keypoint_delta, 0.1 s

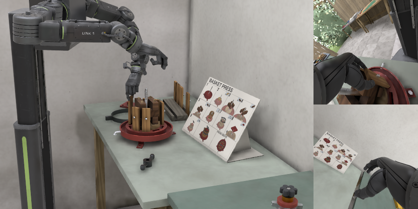R -7 397 1654, 22 96 16, 92 -26 29, 59, tips 12 4 105, 20 75 105, 6 75 106, -9 34 55, -18 33 50. L -121 654 2143, 0 100 -1, 32 1 95, 21, tips 14 -16 105, 13 -62 105, 6 -37 53, -8 -36 47, -18 -35 43. Base. Camera 847, 0 31 95, 100 -1 0

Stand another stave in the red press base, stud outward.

R500500500495501499504499501t500500500i500500500m500500500r500500499l500500499 L501505500496501487506501515t501488498i501512498m500500500r500500500l500500500 B500500500
